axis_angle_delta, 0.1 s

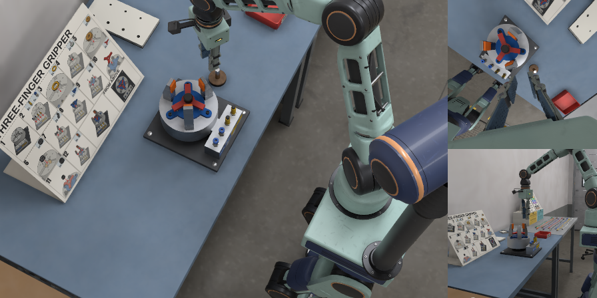R 502 -137 232, 0 0 -100, 83 -56 0, 30. Base. Camera 49 682 1849, 17 -35 -92, -89 -47 1

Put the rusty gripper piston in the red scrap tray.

position: 0.7 -4.0 -2.9; rotation: 0.00 0.01 -1.00 4.8; gripper: 2.7
base: 0.0 0.0 0.0
